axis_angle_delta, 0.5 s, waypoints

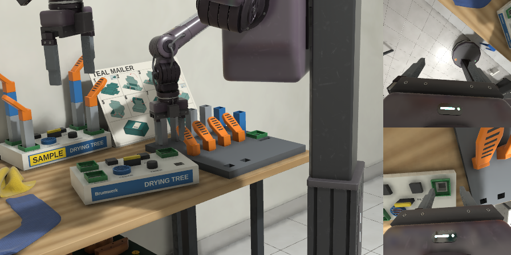R 424 -258 109, 0 0 -100, -70 -71 1, 62. L 335 388 432, 0 0 -100, 0 -100 0, 110. Base. Camera -279 1340 616, 36 -90 -26, -93 -36 -4

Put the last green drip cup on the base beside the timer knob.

right position: -7.0 -14.4 1.9; rotation: 0.04 -0.04 1.00 5.7; gripper: 6.5
left position: -0.1 -0.2 0.1
base: 0.0 0.0 0.0
